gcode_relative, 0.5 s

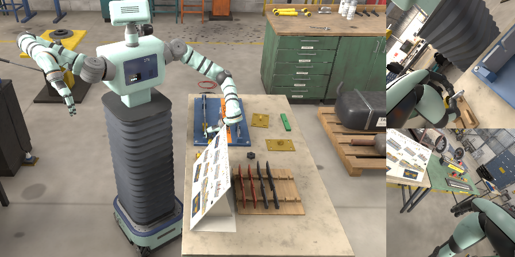R 258 -430 435, 0 0 -100, 100 0 0, 81, tips 13 -10 103, 18 89 104, 3 90 105. L 391 208 73, -4 -7 -100, 60 80 -8, 0, tips 14 -31 90, 19 -45 91, 5 -37 53. Base. Camera 1516 -712 1151, -67 48 -57, 58 81 0

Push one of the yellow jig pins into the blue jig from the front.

T1 G91 G1 X-0.8 Y0.6 Z0.4
T2 G91 G1 X-67.7 Y72.0 Z32.0 A0.5 B-0.7 C-14.9 S0.5
T2 M100 (middle) 0.0 -1.0 -0.9
